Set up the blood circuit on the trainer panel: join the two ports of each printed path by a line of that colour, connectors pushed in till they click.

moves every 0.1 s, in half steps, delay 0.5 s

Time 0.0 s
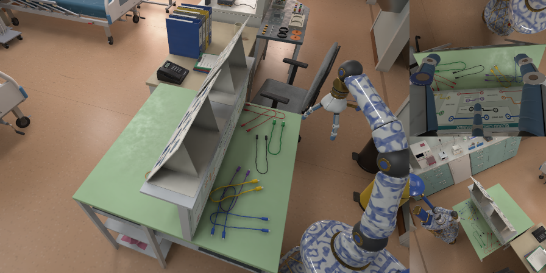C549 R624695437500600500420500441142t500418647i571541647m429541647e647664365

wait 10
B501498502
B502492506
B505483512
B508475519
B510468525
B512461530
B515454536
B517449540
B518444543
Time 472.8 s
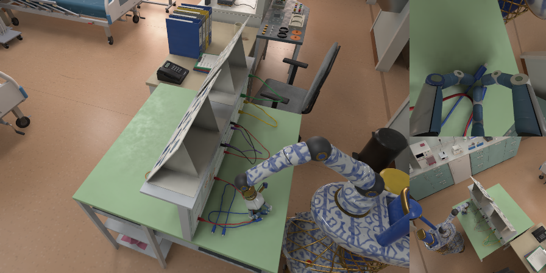C549 R569797384544589487518477404015t500484633i513508633m486508633e608695402

R500504500
R500506500
R500500500
hold
hold
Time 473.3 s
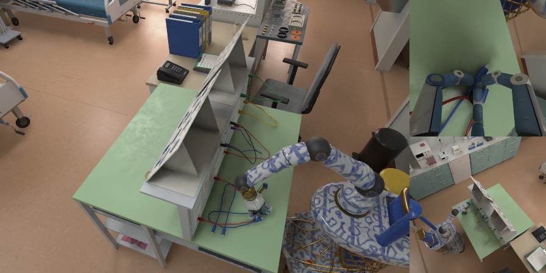C549 R569799384544589487518477404015t500484633i513508633m486508633e607696403

hold
hold
hold
R500502500t500503500i498499500m503498500
R500504500t500505500i496497500m505497500
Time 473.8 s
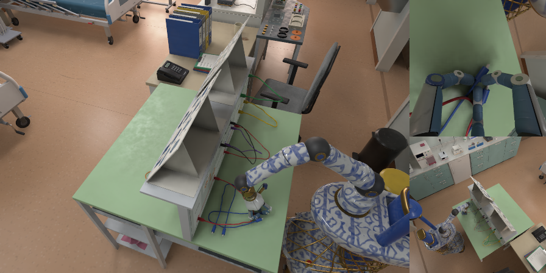C549 R569799384544589487518477404015t500484633i513508633m486508633e607696403

R502506501t500505500
R500508500t500505499m505497499
Rt500500499i495497500m501500499
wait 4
Ri499500500m501499499
R500502500t500502499i496498498m504497498
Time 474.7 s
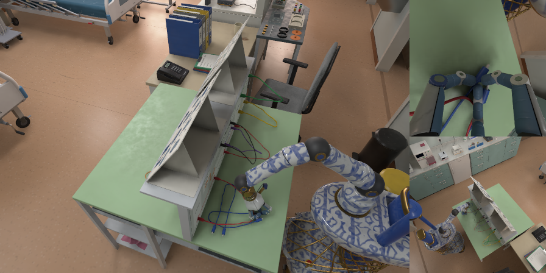C549 R569799384545589487518477404010t500487633i513507633m490506634e607696403

R500496500t500504497i493497496m506496495
R502488501t500505497i493496496m507495495
R502480501t500503498i497498498m503497497
R500474500t500502499i501500501m499498500
R498474499t500501500i500501501m501499500
R500484500t500500502i501501503m500500502
Rt500503502i498499502m502499502
Rt500503501m503498501
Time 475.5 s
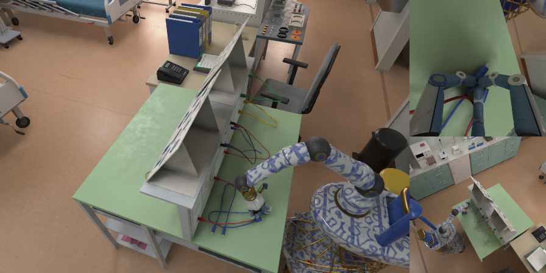C549 R569798384545589487518477404004t500488632i508505630m493506631e607695403

Rt500500501i501501500m499501500
Rt500492500i506504500m492504500
Rt500491499i507504499m491505499
R500500500499498497500i505503500m493504500
hold
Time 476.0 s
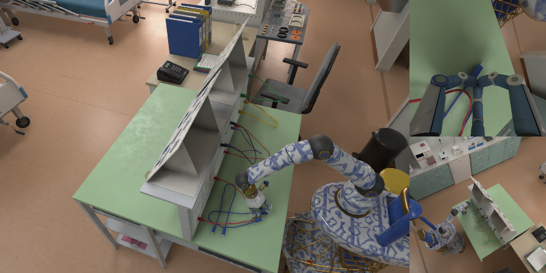C549 R569793384544589487518477404001t500491633i508504632m494504633e609693403

hold
hold
R500506500
R500516500
R500520500
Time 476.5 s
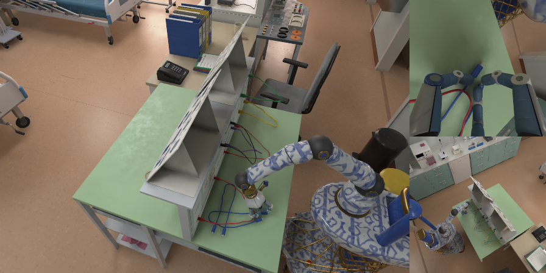C549 R569793384545588487518477404017t500483632i514508632m486508633e609694403

R502518501
R500516500
R500514500
R502510504
R505504510
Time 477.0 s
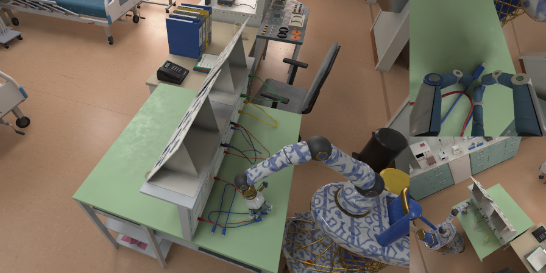C549 R569796384546588487518477404018t500483632i514508632m485509633e608695403

R506502513
R507502516
R507504516i501500501
R506504513
R504506509
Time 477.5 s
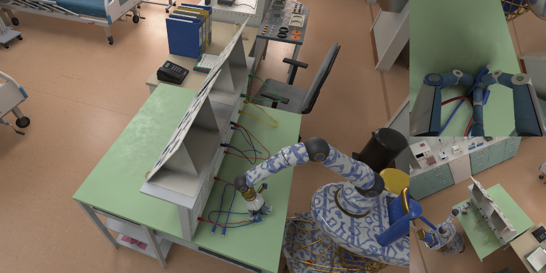C549 R569799385546588487518476404018t500483632i514508632m485509633e607697403

R502508504m500499500
R503508499t500501500
R501508498t500505500i497498501
hold
Rt500504500
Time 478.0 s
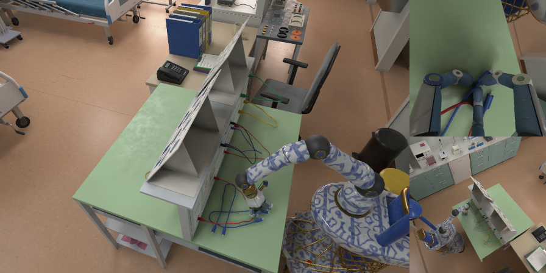C549 R571799388545588487518476405019t500483632i514509632m485509633e607696405

Rt500504500
Rt500504500
Rt500504500i500502501
Rt500504500
R501508498t500504500
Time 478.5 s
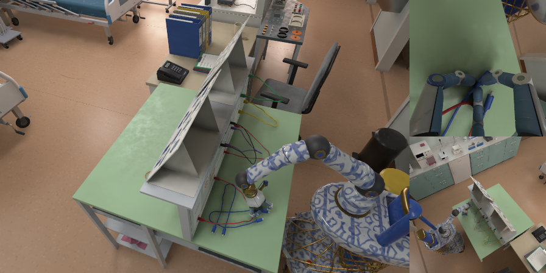C549 R571800388546588487518476405015t500487632i515508631m485509632e607696405

Rt500504500i501503502
Rt500505500
Rt500501499i498501501m502498499
Rt500503497i495499499m505496497
Rt500504496i493497497m507495496
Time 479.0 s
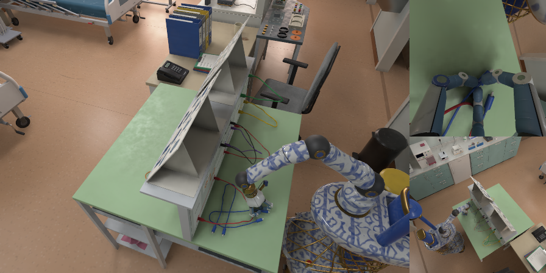C549 R571800388546588487518476405012t500492632i516507631m486509632e607696405

Ri493498498
hold
hold
hold
hold
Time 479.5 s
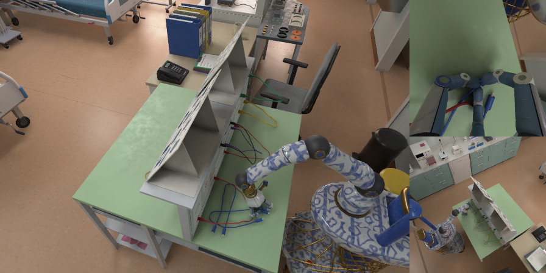C549 R571800388546588487518476405009t500495632i516507631m487508631e607696405

Rt500502498i498502501m504497498
hold
R501498498
R501492498
R501484498t500502499
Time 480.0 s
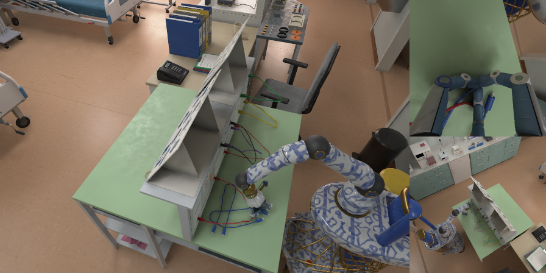C549 R571800388545588487518477405005t500496632i512505629m488508631e607696405

R502480501
R500478500
R500474500t500503498i499500500
R500480500
hold
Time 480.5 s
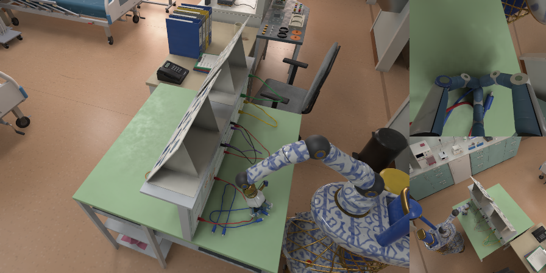C549 R571799388546588487518477404005t500496632i512506630m488508632e608696405

hold
hold
R505498503498494499500
R509498505498488499500t500504497i498499499m506496497
R512498507500482500500t500505497i497499499m506495497
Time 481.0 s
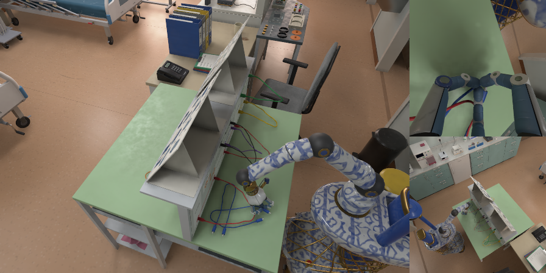C549 R571794388545588487518477404005t500496633i511506630m488508632e610693405

R516498508500476500500
R522498511501470498500m506495496
R525496513501466498500
R525496513501464498500
R524496514501464498500
R523498516501464498500
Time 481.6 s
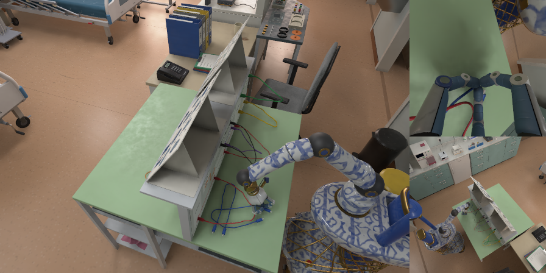C549 R573793389547588490526476407004t500496633i510506629m488508632e610692405

R521498520501464498500
R518498520501464498500
R517498522501464498500
R516498524500464500500
R516500524500464500500
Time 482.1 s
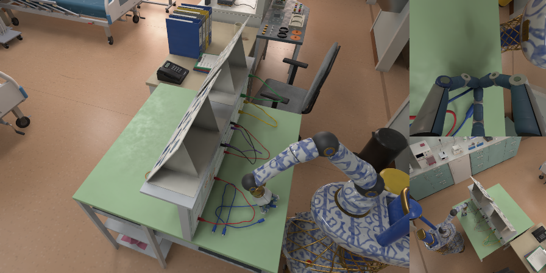C549 R579793393548587506554476419004t500496633i510506629m488508632e613689403

R516500524501464498500
R516500524501462498500
R516500524501464498500
R518498525503464499500
R517500526503464499500
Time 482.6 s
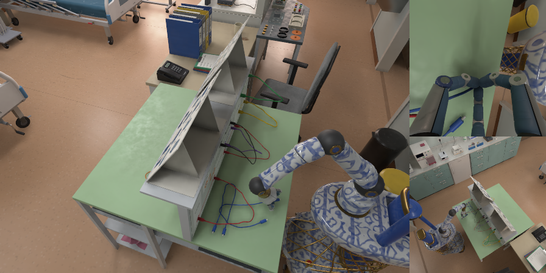C549 R584792400544587523578475443004t500496633i510506629m488508632e616685402

R516502531500464500500
R516506543500466500500
R519510551501470498500
R516512551501474498500
R513514545502480501500
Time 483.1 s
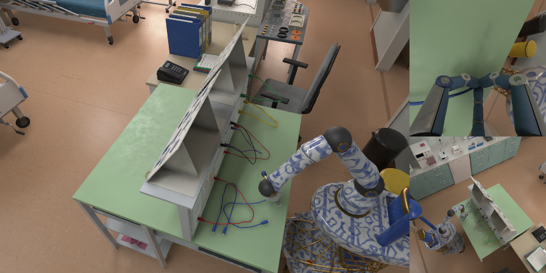C549 R588792407534586537593475473004t500496633i510506629m488508632e621680402

R509522528502488501500
R502524513t500506496i498499499m507495496
R500516504500498500500t500502497i499499500m505496497
Rt500494499i502501502m502498499
Rt500490499i503502503m499499500
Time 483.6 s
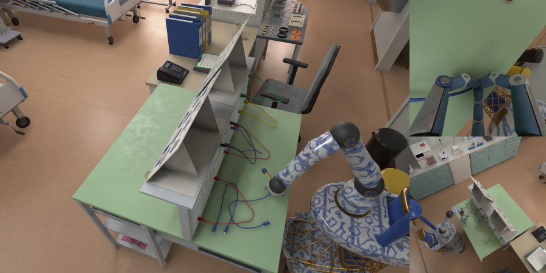C549 R592795419522586546596474502004t500496633i510506629m488508632e626676404

Rt500490499i504503503
Rt500492500
Rm498501500
Rt500496500i504502500m496502500
Rt500497500i503502500
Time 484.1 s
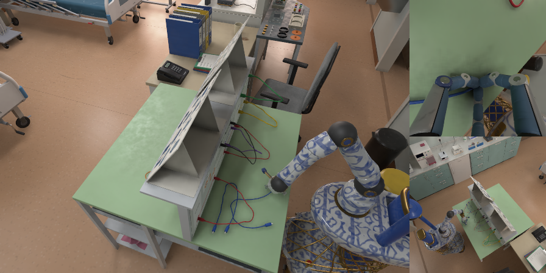C549 R593799423519585548596474508004t500495633i510505630m488508632e625678405

hold
hold
hold
hold
R500490496
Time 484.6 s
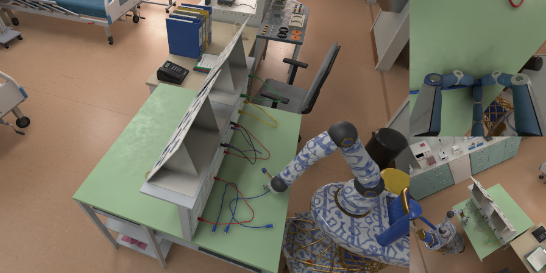C549 R593799423519586548596474508016t500483632i514508632m486508632e625678405

R499480490
R500468488
R498464487
R500476493
hold
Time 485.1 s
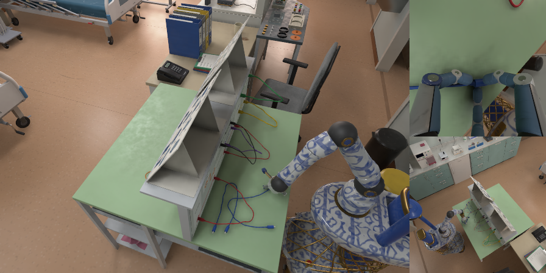C549 R593799423519586548596474508021t500481632i516510632m484509632e625678405

hold
R500500500
hold
hold
R500494500500506500500
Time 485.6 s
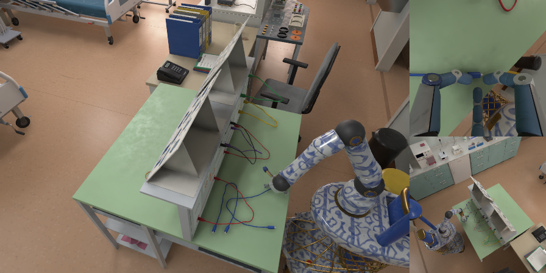C549 R593792421519586548596474508022t500481632i516510632m484509632e630674404

R498486499500514500500
R496480500500520500500
R496478500500524500500
R494478499501530498500
R491482499501536498500
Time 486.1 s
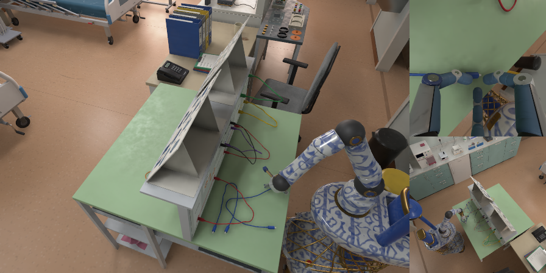C549 R593792420519585548596474507022t500481632i516510632m484509632e630674404

R487488499501538498500
R483492497501538498500
R484496495501536498500
R484500495501536498500
R485504498503536499500
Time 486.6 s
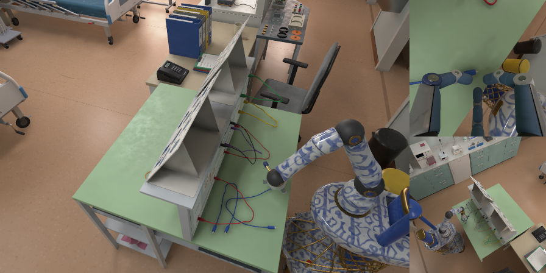C549 R592786420530585543595474485022t500481632i516510632m484509632e629674405

R487508499501538498500
R491516499501538498500
R496524500500536500500
R502528501500532500500e481520508
R505530503500526500500
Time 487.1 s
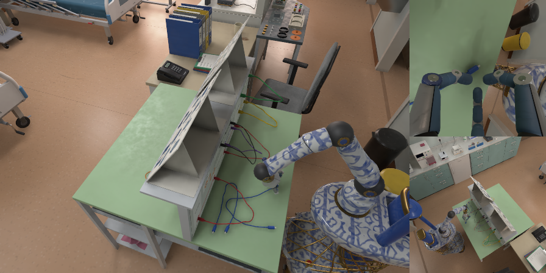C549 R588785419545584530583473452022t500481632i516510632m484509632e623679407

R506526501500520500500
R503520502500516500500
R502512501
R502504501500502500500
hold
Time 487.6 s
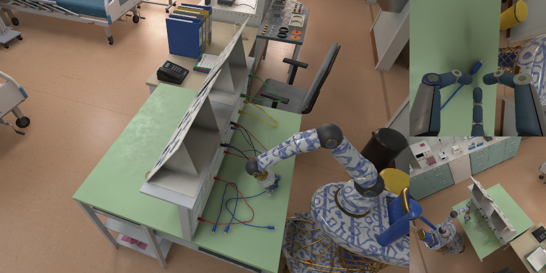C549 R587791418553584514562473427022t500481632i516510632m484509632e617686410

hold
hold
R503502502
R505506503
R507506504
R507506504
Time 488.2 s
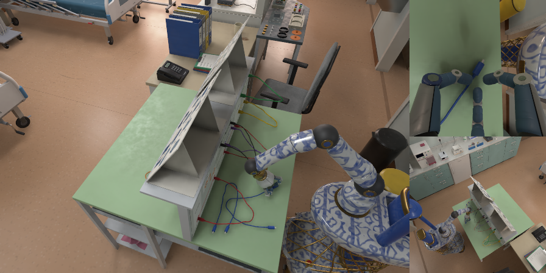C549 R588795418554583509555472421022t500481632i516510632m484509632e615688412

R505506503
R502508501
R500508500
R500506500
R500504500
R500504500
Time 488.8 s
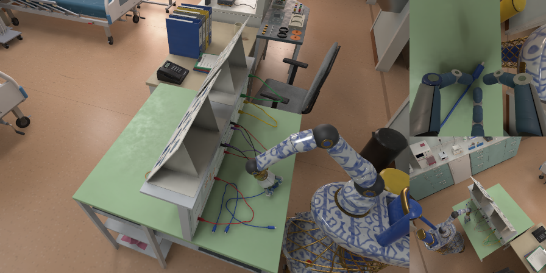C549 R589796419554583509555472421022t500481632i516510632m484509632e615688412

R500506500
R502506501
R502504501
R500504500
R500506500
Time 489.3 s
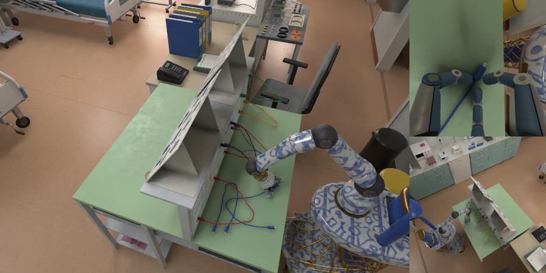C549 R589798419554583509555472421022t500481632i516510632m484509632e614689413

R500506500t500503500i498498500m502499500
R500500500t500505500i496497500m504498500
Rt500505501
Rt500504500i500500501m504497500
R500500500t500504500i501501500m504497500
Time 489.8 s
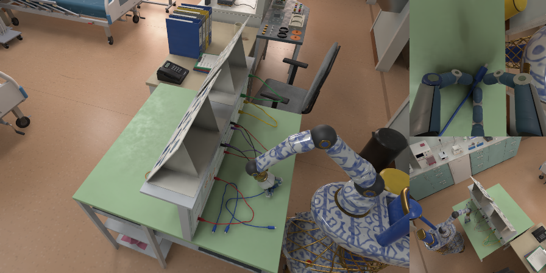C549 R589799419554583509555472421022t500481632i516510632m484509632e614690413

Rt500504500m504497500
Rt500499500m504497500
Rm504498500
R500502500m505498500
R500504500m505498500
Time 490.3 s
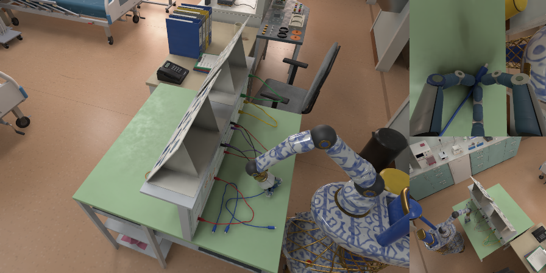C549 R589799419554583509555473421013t500486632i514508632m488507632e614690413

Rm505497500
Rt500502499i497499499m502498498
Rt500504498i494497497m504497495
hold
Rm504497496
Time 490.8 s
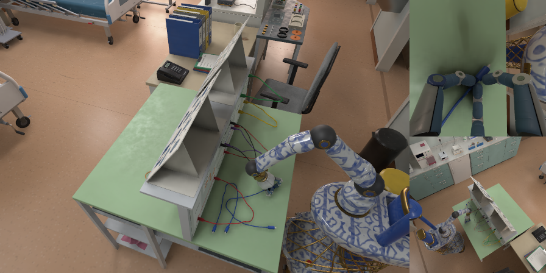C549 R589800419554583509555472421010t500486632i515509632m493504633e614690413

hold
R500496500
R500488500
R502482501
R502480501t500502499i500500501m503497497
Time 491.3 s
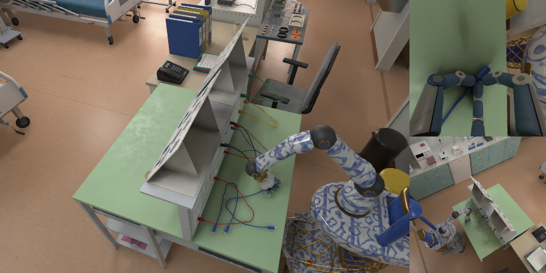C549 R589800419554583509555473421007t500487632i513507630m495504633e614690413

R500476500i501501502m502497498
R500474500
R501484498t500503499i500500501m503497497
Rm504496496
Ri499499499
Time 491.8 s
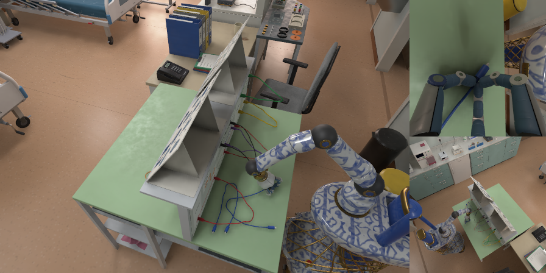C549 R589798419554584509555473421004t500488632i510506629m495504633e615689413

Rt500503498
R499496502t500504498i498499499m506495495
R501480503500504500500t500507496i495497497m509493492
R502462504500508500500t500506497i496498498m508494493
R503452507500510500500
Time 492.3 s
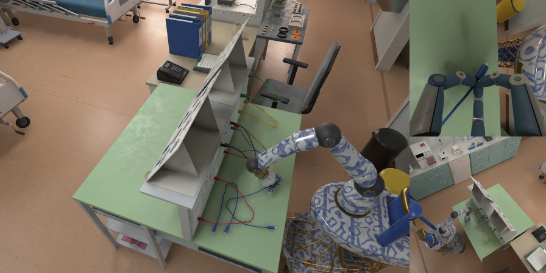C549 R589793419554584509555473421004t500488632i510506630m495504633e617687412

R502446508499514497500t500507496i495497497m510492492
R505442510499522497500t500509494i493496495m512491489
R506442513499530497500t500510494i491495494m514490488
R508446519499538497500i492496494m513490488
R508452521499544497500t500511493i490495493m515489487
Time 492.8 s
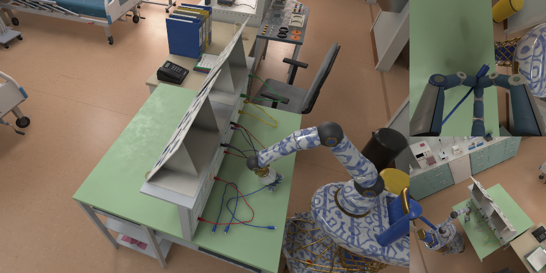C549 R590789420554584507553473420002t500489632i509505629m495505633e619685412

R509454520499546497500t500512491i489494491m517488484
R509456520499546497500t500511492i489495492m516488485
R509456520498546496500t500509494i491497494m514489488
R509456520498546496500t500509494
R511456521498546496500
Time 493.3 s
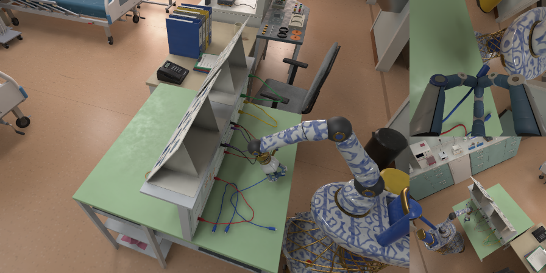C549 R591773423556583494531472409001t500490632i508504630m495505633e625680414

R509456520498546496500
R509454520497546498500t500510493
R510454518498546499500
R509452517498544499500
R507450516497544498500
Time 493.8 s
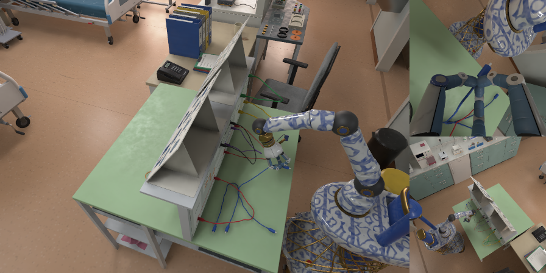C549 R593761427549581469488471405000t500491632i508502630m496506634e631677419

R505450515497546498500i491497494
R504448512497546498500m514488487
R503448511496546500500
R503446511497546501500
R503444511497546501500
